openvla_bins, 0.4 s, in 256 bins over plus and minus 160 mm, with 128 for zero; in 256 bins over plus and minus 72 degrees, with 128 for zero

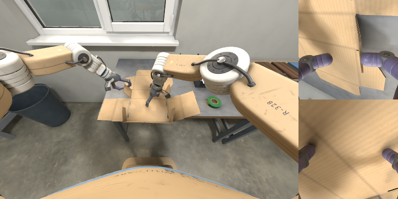R 24 4 655, -13 52 84, -63 61 -48, 94, tips 0 -55 146, 0 56 145. L -148 -75 641, 50 38 78, -87 20 45, 35, tips 0 24 127, 0 -28 130. Base. Head 0 52. Camera 537, 0 -61 -79

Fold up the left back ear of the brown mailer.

128 128 128 128 128 128 185 128 128 128 128 128 128 175 133 132 128 123 131 76 128 131 129 128 128 128 128 128 128 128 128
